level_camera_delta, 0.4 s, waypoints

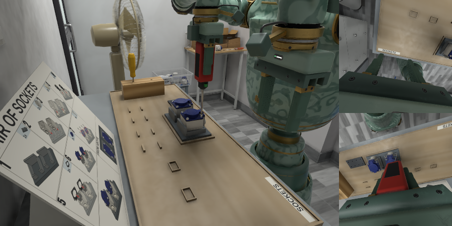R 91 164 612, -1 100 -1, 30 -1 -95, 42. L 192 184 357, 0 100 1, -31 -1 95, 62. Base. Camera 1236, -1 44 90, 100 2 0

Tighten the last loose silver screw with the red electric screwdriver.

R499511500501500500490 L499501500500500500500 B500500500
